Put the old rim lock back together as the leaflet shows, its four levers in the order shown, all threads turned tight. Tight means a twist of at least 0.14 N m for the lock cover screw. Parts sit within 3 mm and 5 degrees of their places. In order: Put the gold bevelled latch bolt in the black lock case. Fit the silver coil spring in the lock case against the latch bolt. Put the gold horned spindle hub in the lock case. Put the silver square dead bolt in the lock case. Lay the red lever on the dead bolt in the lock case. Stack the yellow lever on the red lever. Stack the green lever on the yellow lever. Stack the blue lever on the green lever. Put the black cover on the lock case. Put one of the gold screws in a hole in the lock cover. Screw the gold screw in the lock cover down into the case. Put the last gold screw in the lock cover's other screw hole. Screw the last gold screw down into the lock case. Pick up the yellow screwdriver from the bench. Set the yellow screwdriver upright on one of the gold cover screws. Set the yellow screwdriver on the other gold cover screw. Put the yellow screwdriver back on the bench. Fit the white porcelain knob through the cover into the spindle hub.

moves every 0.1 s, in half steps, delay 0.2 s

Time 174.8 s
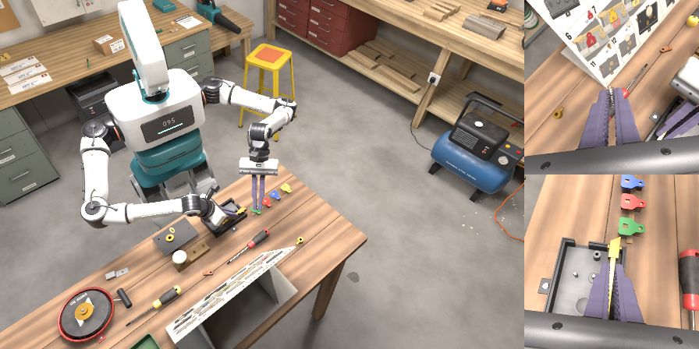C550 R475797446547579539565499424007e368742410 L498758426497582443400500506009e524733529

hold
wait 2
R501500503
R500502504
R500504504
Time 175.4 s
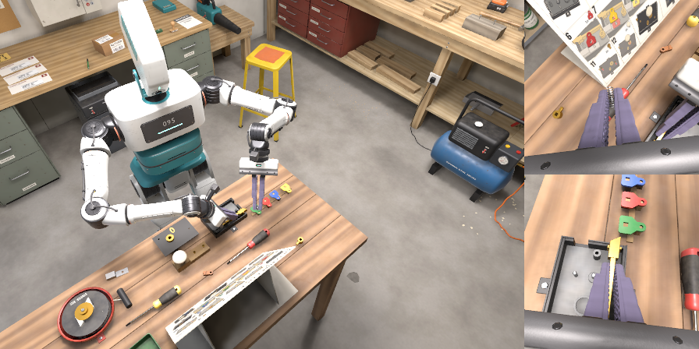C550 R475798446547579539565499424007e369743411 L498758426497582443400500506009e524733529

R499506502
R499512502
R499518502
R499512502
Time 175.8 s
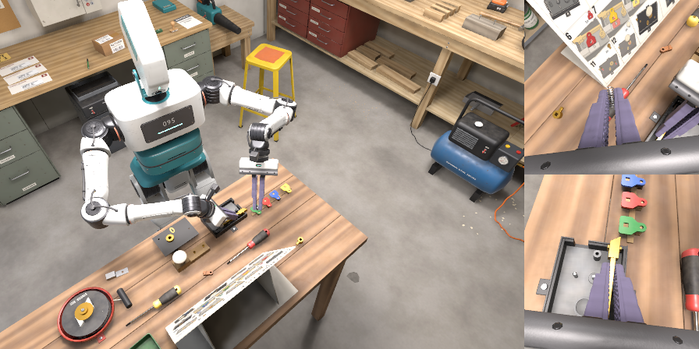C550 R475799446547579539565499424007e369743411 L498758426497582443400500506009e524733529

hold
hold
R499504502502500501510
R499504502502500501506
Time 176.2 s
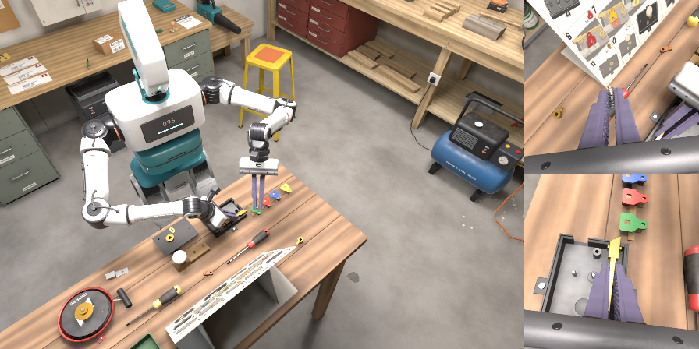C550 R475801447547580539565499424007e369744411 L498758426497582443400500506009e524733529

R499504502500500500500
hold
hold
R502500497500500500497
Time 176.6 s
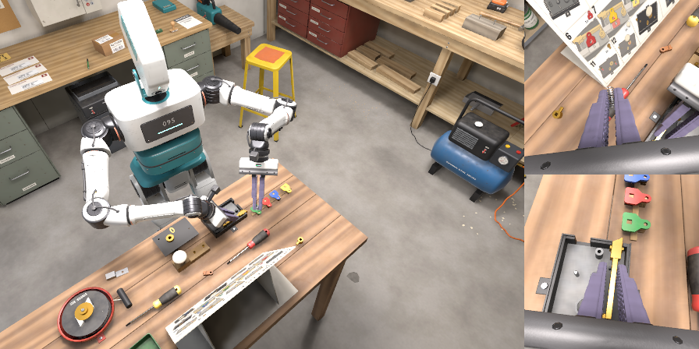C550 R475801447546580539565499424013e369744411 L498758426497582443400500506009e524733529

hold
hold
hold
hold
hold
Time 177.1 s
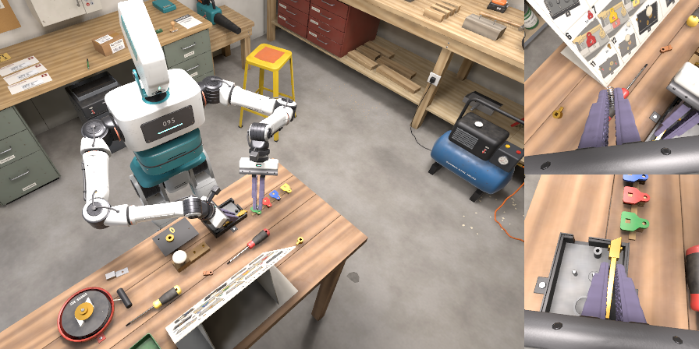C550 R475801447546580539565500424010e369744411 L498758426497582443400500506009e524733529

R497474498500504500503
R489450491500514500500
R465450472499538502500
R441462454499564502500 L497502501500502500500
R425472445499578502500 L480514503507510499500
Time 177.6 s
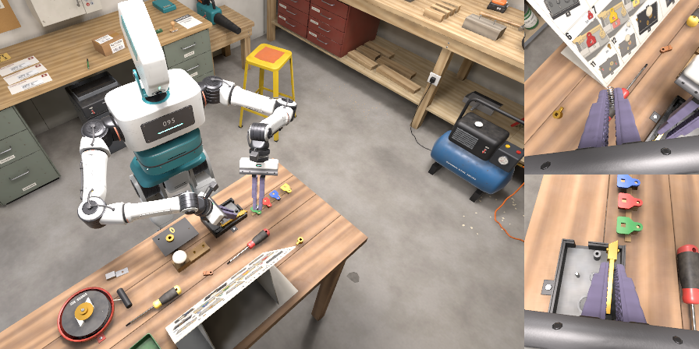C550 R471793444551580532554500416010e363739409 L498758426497582443400500506009e524733529

R420480442501584503500 L462530506515520497500
R418484441503586504500 L445548508523530495500
R417486440501586503500 L431560512529538493500
R416488437501586503500 L423566515533544491500
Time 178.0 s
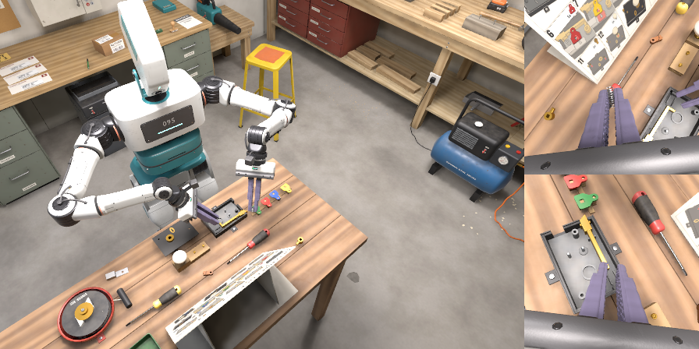C550 R452788430558581492487500401013e344733407 L488766428490589455403501523009e522734524

R414490436503586504500 L423568515532546488500
R416492433503586504500e496492500 L426568514531544485500
R418492434503588504500e513490498 L429568516528544483500
R410492439503588504500e511494497 L432570515526542482500
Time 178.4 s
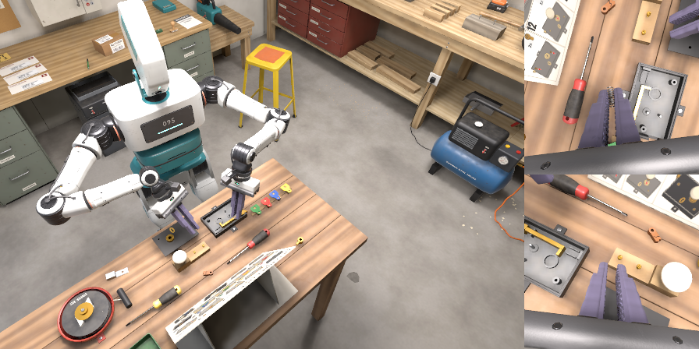C550 R434785415542582461431501428013e339732408 L472781431489598482416500555009e514734510

R401494447503586504500e505498498 L440570513522538480500
R394492455503586504500e503496499 L455562507516528484500
R390492459503588504500e497472498 L472552505509518491500
R394492460503588502500e491448500 L487532502504508497500e490514494
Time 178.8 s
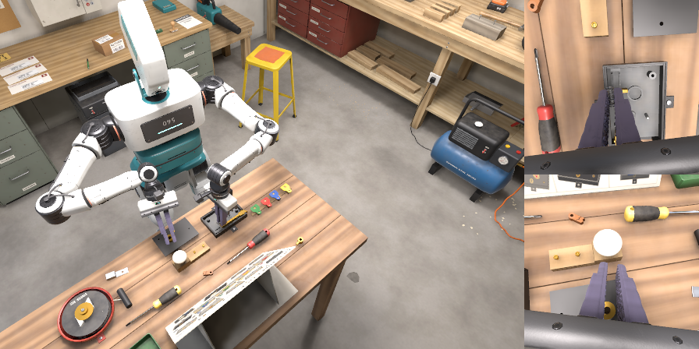C550 R415783406514583446403501476013e339731408 L461794433498600498432500573009e503736497

R398492457503586502500e488434505
R401492459503586502500e483434506
R403492460504586500500e483440511 L500500500500500500500
R407492462503586499500e479442513
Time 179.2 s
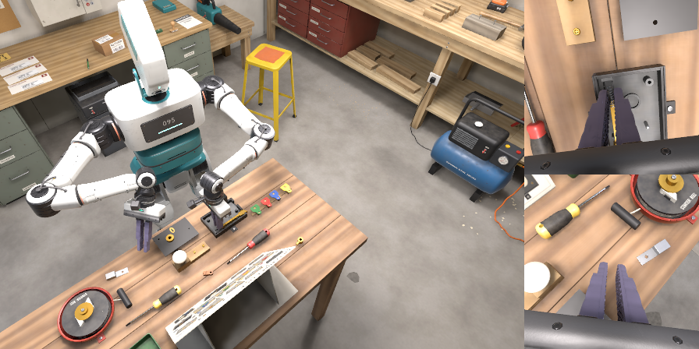C550 R390782395475585453412500547013e335719409 L459798434499600500434500575009e502738496

R413492468503582499500e474458513
R429492475501566498500e481480510
R449494481500548500500e483492506
R472498489500526500500e494494503
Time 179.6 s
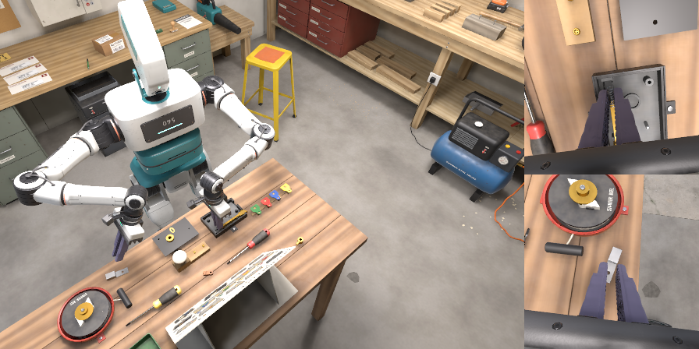C550 R373780389456586474450500586013e330710411 L459798434499600500434500576009e502738496

hold
hold
hold
L499502497501500498500
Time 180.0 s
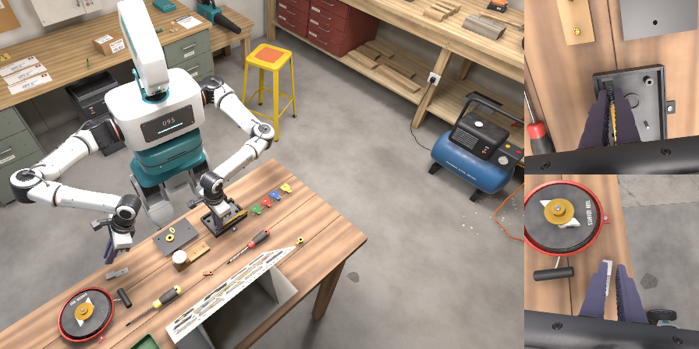C550 R371780388454586477456500590013e328709412 L460798434499600500434500576009e502738496

L498504495499500497500
L498510495
L499518497
L500516500
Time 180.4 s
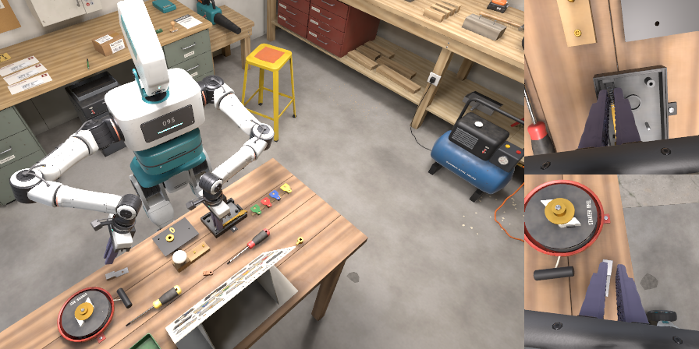C550 R371780388454586477456500590013e329709412 L459799433501600499434501576009e501738495

hold
hold
hold
hold
hold
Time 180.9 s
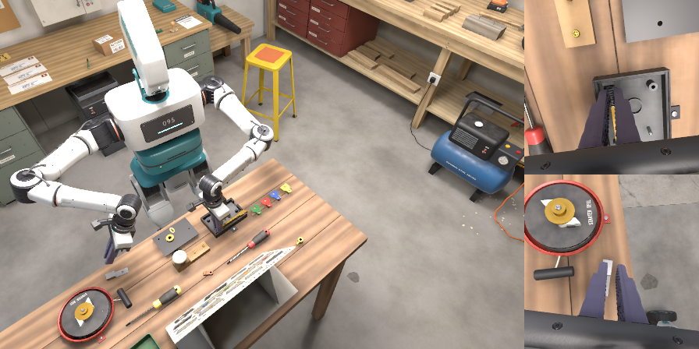C550 R371780388454586477456500590013e329709412 L459801433501600499434501576009e501739496

L501498498
hold
L500498500
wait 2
L503506499
L503512499
L501510498
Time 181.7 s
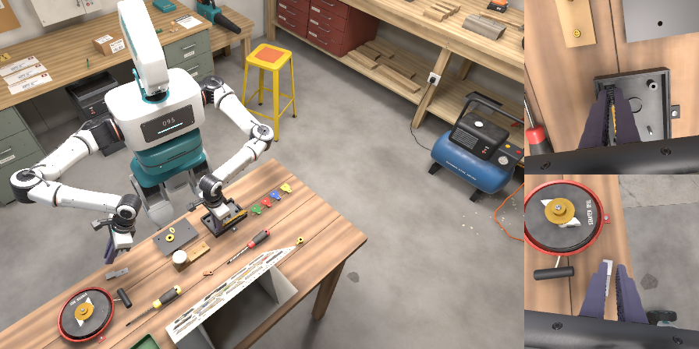C550 R371780388454586477456500590013e329709412 L459801433501600499434501576009e501739496

L501504498
hold
hold
L501502498500500500510
L501502498500500500504
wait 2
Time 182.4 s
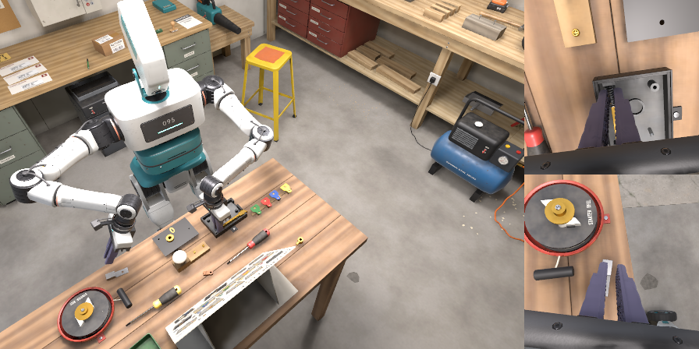C550 R371780388454586477456500590013e329709412 L459802433500600500434500576009e500740496

hold
hold
hold
hold
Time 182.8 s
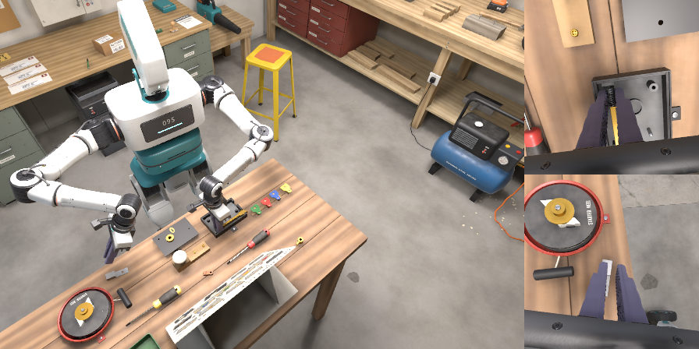C550 R371780388454586477456500590013e329709412 L459802433500600500434500576012e500740496

L502482497
L502460497
L503438495
L501432498
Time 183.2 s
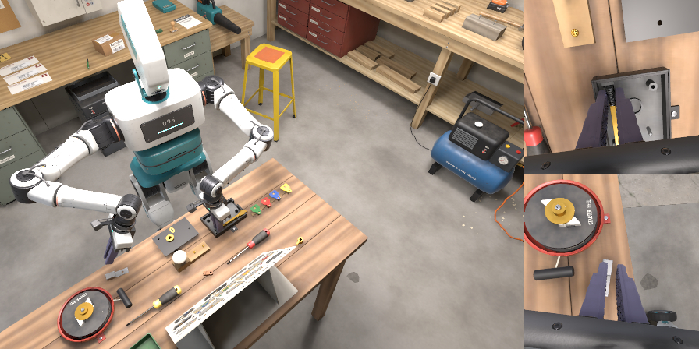C550 R371780388454586477456500590013e329709412 L460797432500600499434501575013e501738495

L499442502
L499454502
L500474500
L498490499
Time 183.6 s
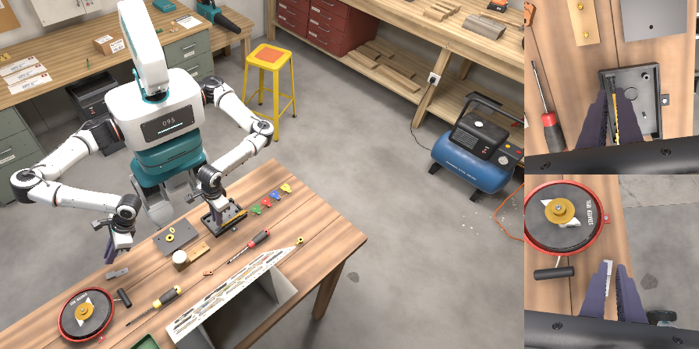C550 R371780388454586477456500590013e329709412 L460786433501600499434501576013e501732494

hold
hold
hold
L506502501
L519504499500500504500
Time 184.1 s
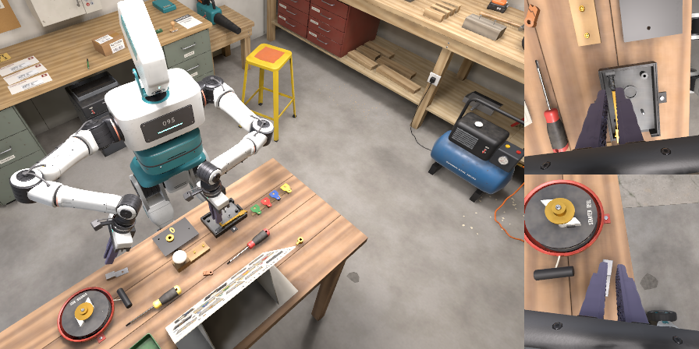C550 R371780388454586477456500590013e329709412 L460785432500600499434501576013e501731494

L538506498499498511500e528494524
L558506498497494519500e544482540
L575502496494492524500e552482554
L591496496490490526500e556486568
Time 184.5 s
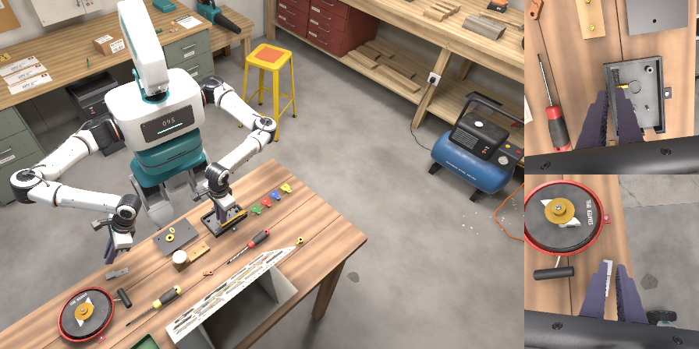C550 R371780388454586477456500590013e328709412 L467786432493600498433496574013e506729499

L606490495483488527500e558484578
L617482496476484528500e557484587
L625476498470480525500e551486590
Re500496500 L630470501469478519500e541486591
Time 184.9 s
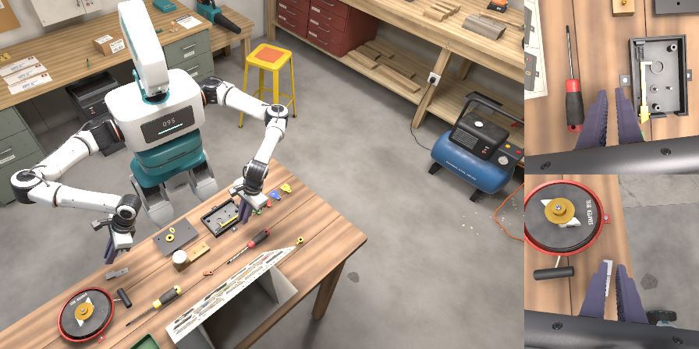C550 R371780388454586477456500590013e328709412 L490784431473595485428491569013e518726516

L628468505469478515500e530490585
L617466508471478511500e522492576
R500498500 L599470511474480506500e516492566
L574478511480486503500e510494549
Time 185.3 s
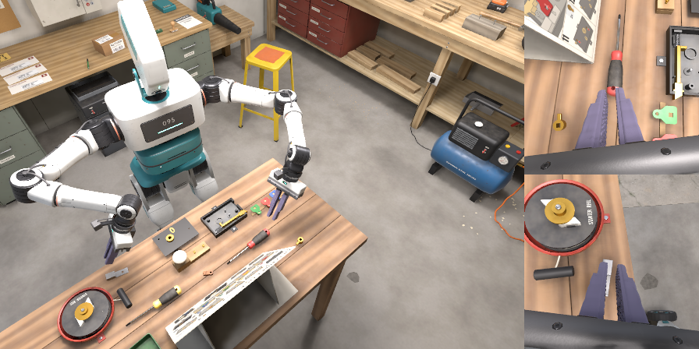C550 R371780388454586477456500590013e329709412 L517777432467585459418496557013e525724534

L542488507490492501500
L515494502
hold
hold
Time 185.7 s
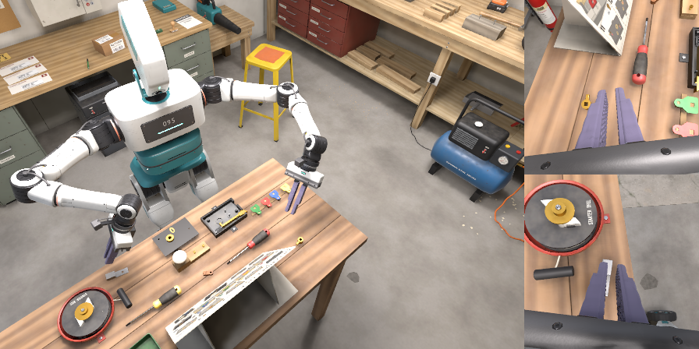C550 R371780388454586477456500590013e328709412 L528774434469580448414500551013e527723540

hold
hold
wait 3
L511518483500498500535
L525536463
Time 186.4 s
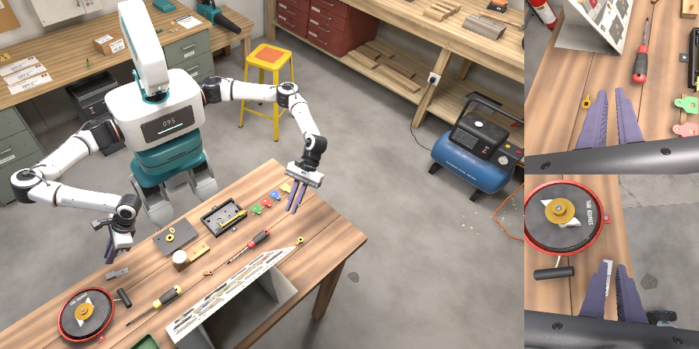C550 R371780388454586477456500590013e329709412 L528774433469580449414500551013e527723540

L536552447
L542560441498500499500
L533564452
L521558470
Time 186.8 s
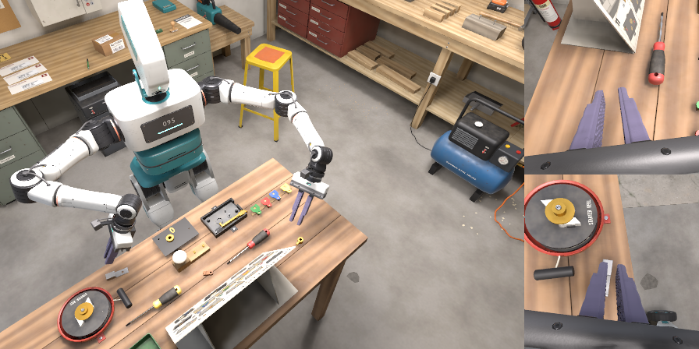C550 R371780388454586477456500590013e329709412 L535786422469580448414499551048e523728526

L510534485
hold
L503500499
hold
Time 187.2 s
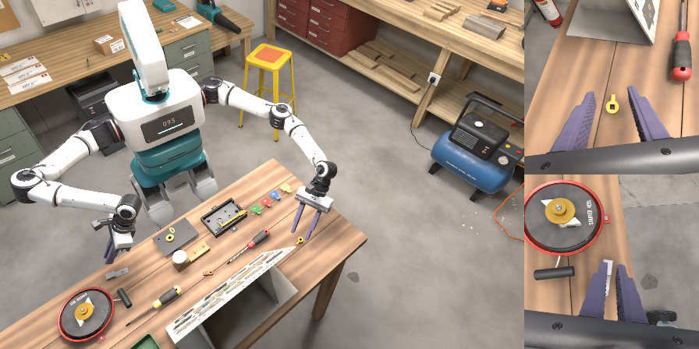C550 R371780388454586477456500590013e329709412 L537792419469580448414500551048e520732519

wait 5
L503500499
hold
hold
hold
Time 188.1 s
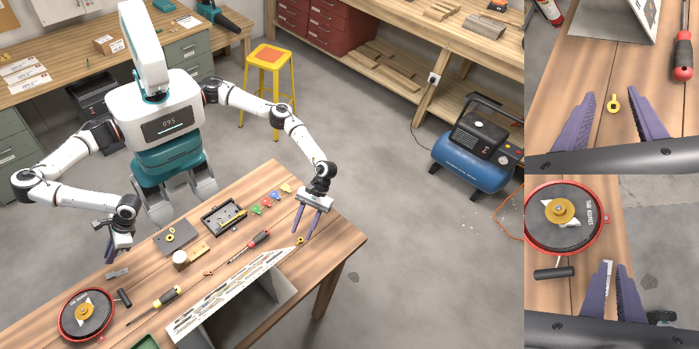C550 R371780388454586477456500590013e329709412 L538792419469580448414500551048e520732519

L498512499500494500500
L498524499501490503500
L500532500501492503500
L501530498
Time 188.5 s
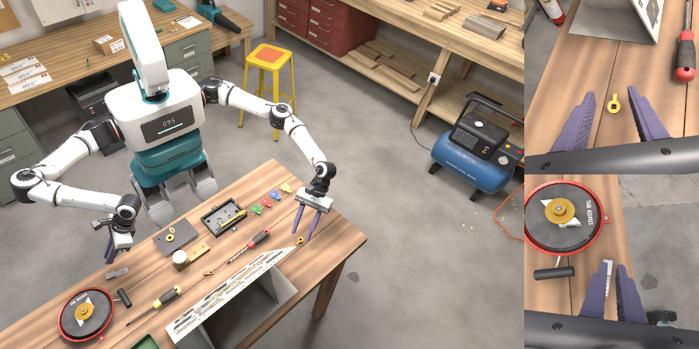C550 R371780388454586477456500590013e329709412 L537795419471580447412499547048e520733520

L500532500500498500500
L500528500
L500518500
hold
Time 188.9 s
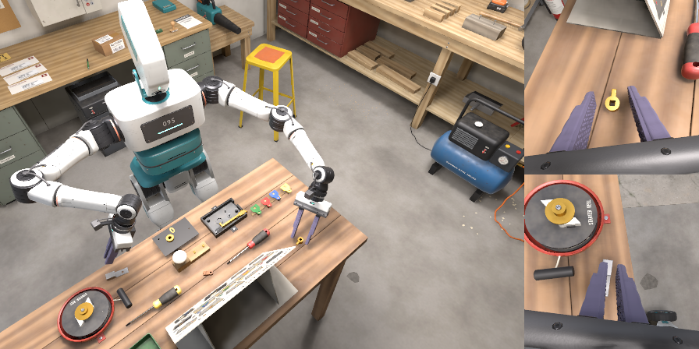C550 R371780388454586477456500590013e329709412 L537801419472580446411499546048e520737520

hold
L500498500500500500463
hold
hold
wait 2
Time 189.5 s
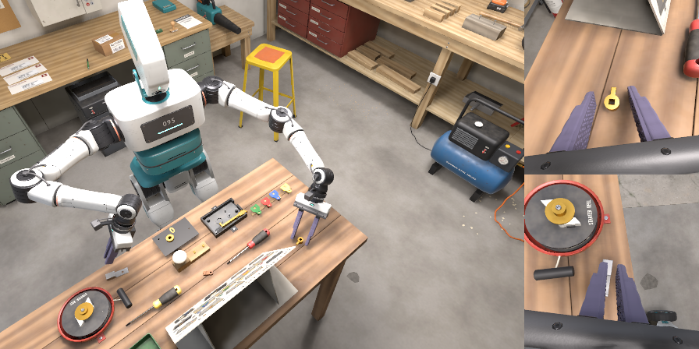C550 R371780388454586477456500590013e329709412 L537802419471579446411499546045e519737520

hold
hold
hold
L490472497500496500500
L480448491500490500500
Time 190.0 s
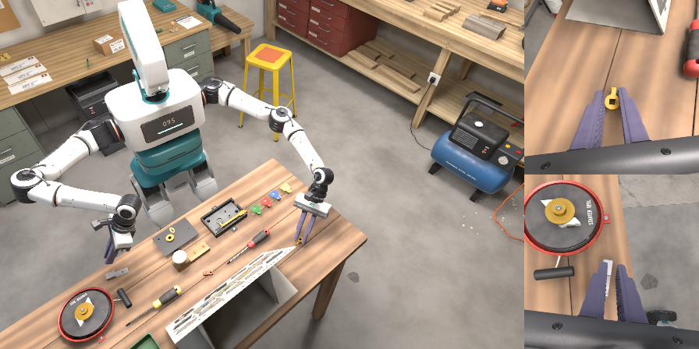C550 R371780388454586477456500590013e329709412 L537801419472580446411499545020e519737520

L456444485501480498500
L434456479500470500500
Re500498500 L421468481499462502500e513440530
L417478488499460502500
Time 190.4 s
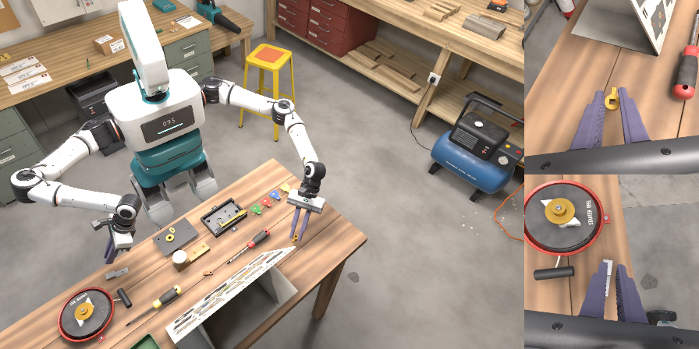C550 R371780388454586477456500590013e329709412 L529791416481580443405500532020e523729527

L417484497499460502500
L418490503501462503500
L421492506501462503500e482442474
L421494511501460503500e477446467
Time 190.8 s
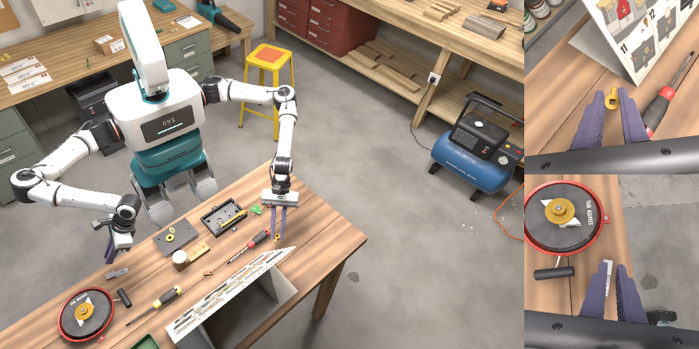C550 R371780388454586477456500590013e329709412 L511787415498579439400500503020e523716528

L420494517501458503500e475466459
L418496523502454501500e471480450
L415496530500450500500e461484435
L410496539500446500500e450486424
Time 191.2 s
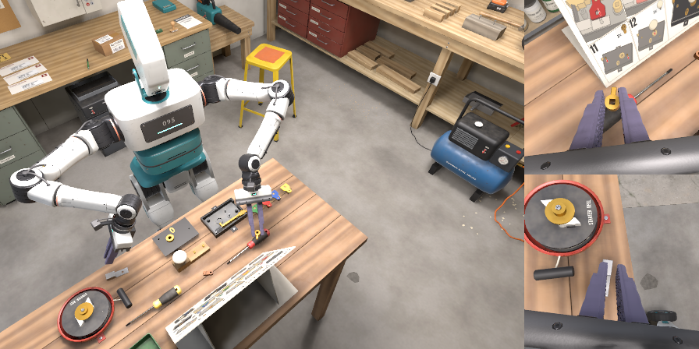C550 R371780388454586477456500590013e329709412 L491786419519580443405500468020e518707519

L409500548499446502500e440490419
L412508559499448502500e431496418
L418514566500450500500
L425522568500454500500
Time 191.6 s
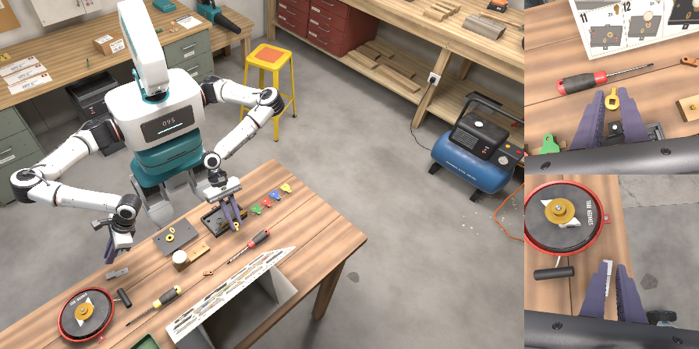C550 R371780388454586477456500590013e329709412 L474787429537579452422499438020e505705502

L445538559500464500500
L466544541502476501500
L486530522502488501500
hold
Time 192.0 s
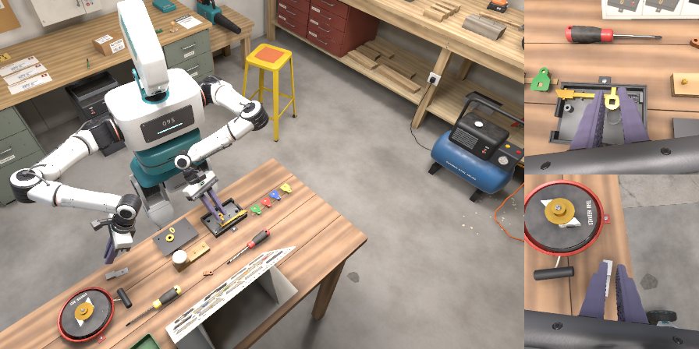C550 R371780388454586477456500590013e329709412 L461794441549579464441499419020e493710490

hold
L500502500
L500512500
L500524500
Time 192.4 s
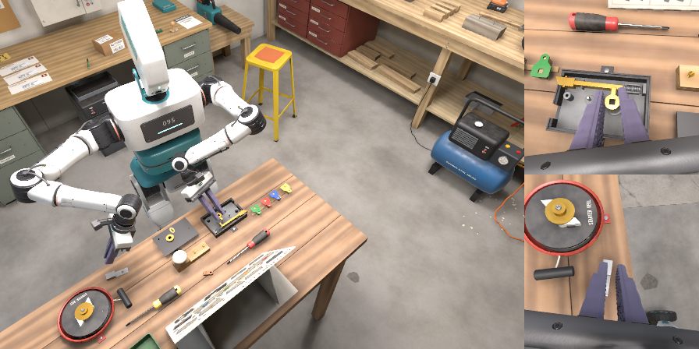C550 R371780388454586477456500590013e329709412 L461795442549579465442499418020e492711490

L500528500499502502500
L498526499
L498516499
L500506500
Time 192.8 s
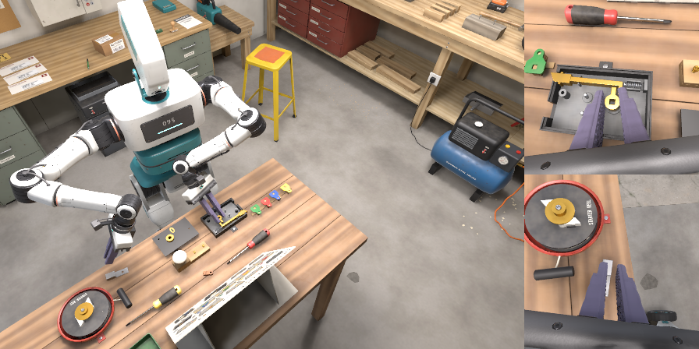C550 R371780388454586477456500590013e329709412 L461800442548580464442499419020e492715489

hold
hold
L500502500500500500510
L500502500500500500507
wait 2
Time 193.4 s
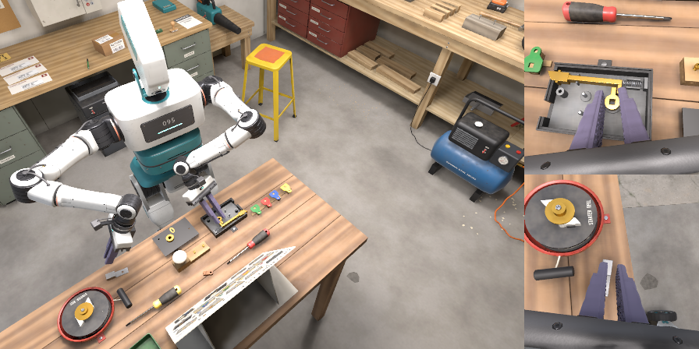C550 R371780388454586477456500590013e329709412 L461801442549579464442499419020e492715489

hold
hold
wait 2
R499526497500500500535 L502470501500502500500e507476508
R498552495 L510440503500506500500e518454521
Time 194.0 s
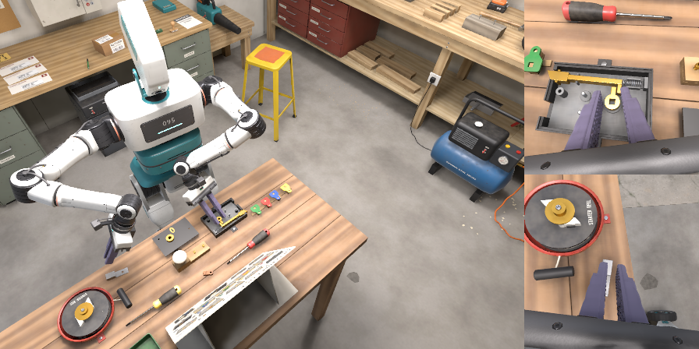C550 R371780388454586477456500590013e329709412 L461801442548580464442499419027e492715489

R497564494 L533432514500524500500e553442557
R498558495 L559440526502542501500
R501536498 L577454531503556502500
L583468528503562502500
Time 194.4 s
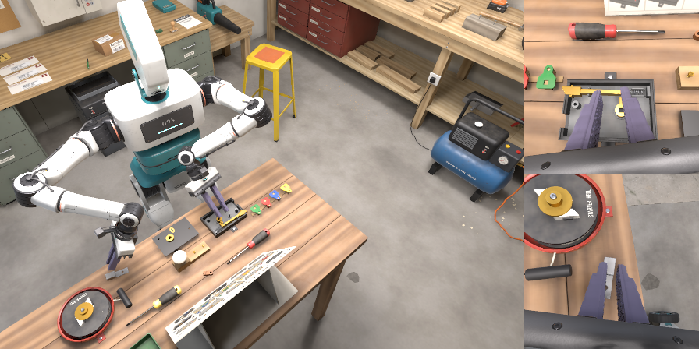C550 R371792386454586477456500590036e330714411 L468788445541580456428499430027e504704501

L584478526502562501500e588496684
L586484527503560499500
L573486538503556499500e532514669
L559490551503550499500e513518654
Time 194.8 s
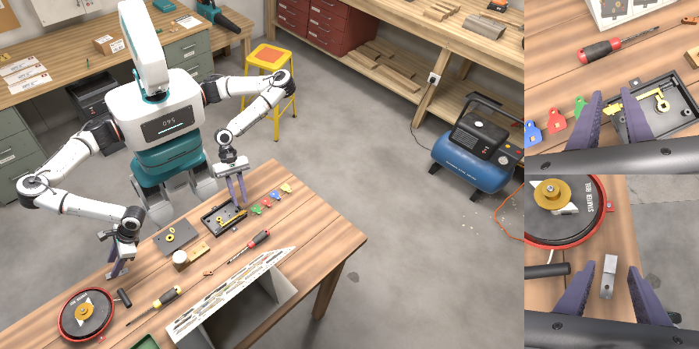C550 R371793387454586477456500590048e330714410 L488782452514581444403499475027e523703540

L551492553503546499500e501530633
L550494546503544499500e495542607
L554496539503544499500e493550583
L555496537502546497500e492552564
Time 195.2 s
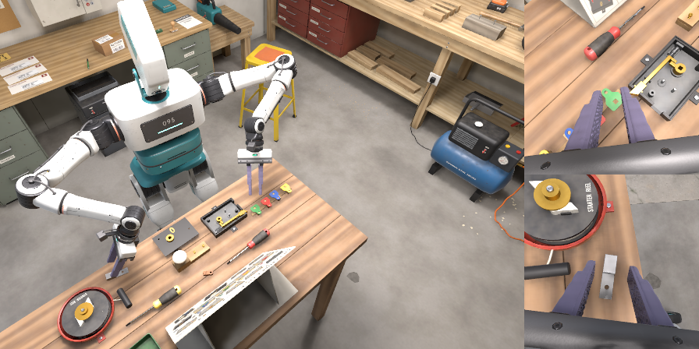C550 R371793387454586477456500590048e330714410 L499780463494582443400499508027e524709570

L557498541502550497500e492544544
L563498544504552497500e495532525
L570500548504558497500
L575502551501562498500
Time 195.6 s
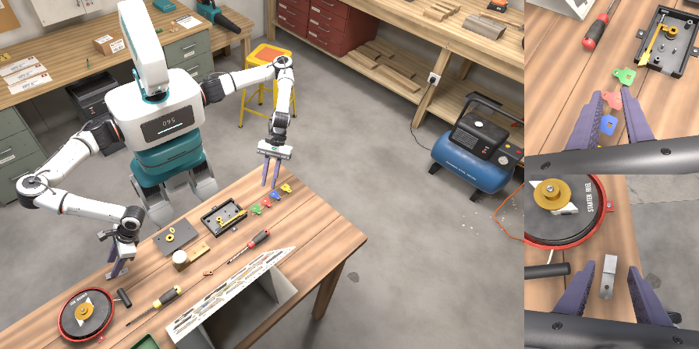C550 R371793387454586477456500590048e330714411 L511780470478583449408500539027e523719580

L569500545501556498500
L555502537501546498500
L531502522501528498500
L512502507
